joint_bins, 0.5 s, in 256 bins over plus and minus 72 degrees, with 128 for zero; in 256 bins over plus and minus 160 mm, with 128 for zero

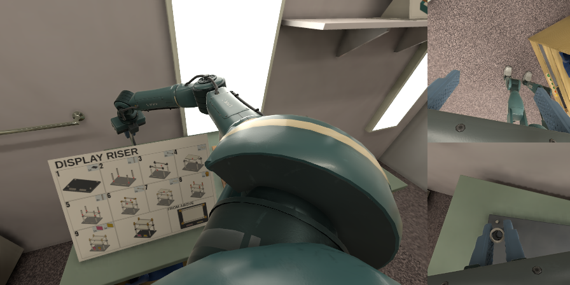R joints 88 51 -102 63 -104 52 40, 649 -452 147, 48 -17 -86, -34 -94 0, 16. L joints 120 68 -107 107 -76 97 -142, 415 339 300, 0 0 -100, 0 -100 0, 110. Torso joints 478. Base. Head -64 38. Camera 67 -78 568, 34 -71 -62, -90 -44 0

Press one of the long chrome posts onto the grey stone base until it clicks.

124 116 131 108 134 126 118 1 128 128 128 128 128 128 128 255 128 128 128 128 128 128
